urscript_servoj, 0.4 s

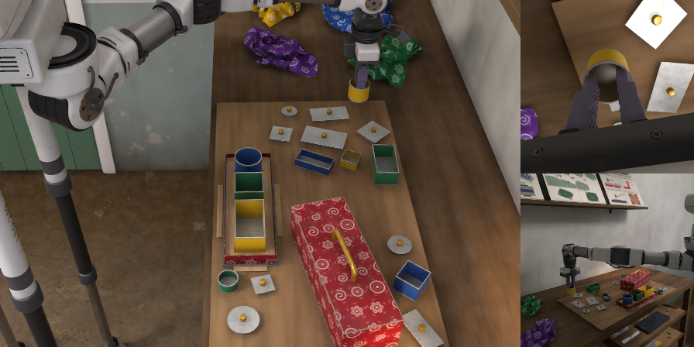R joints -58 95 98 59 81 86 0, 817 324 111, 0 0 -100, 1 -100 0, 20. Torso joints 664. Base. Camera 553 -949 1037, 2 72 -69, 100 -2 0
servoj([-1.0185, 1.6662, 1.7107, 1.0251, 1.4169, 1.5027, -0.0041])
rq_move(208)
set_torso([0.664])
set_base([0.000, 0.000, 0.0000])

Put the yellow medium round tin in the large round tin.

servoj([-1.2663, 1.7545, 1.6613, 1.5756, 1.3813, 1.4845, -0.3024])
rq_move(203)
set_base([0.000, 0.000, -0.0002])
